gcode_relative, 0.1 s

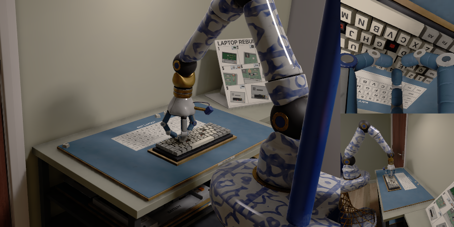R 455 -41 47, 0 0 -100, 12 99 0, 17, tips 0 -17 131, 14 7 132, -15 8 132. Base. Camera -382 976 635, 61 -71 -36, -74 -67 6

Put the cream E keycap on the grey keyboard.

G91 G1 X0.2 Y-0.5 Z-0.4 A0.0 B0.0 C0.0 S14.3
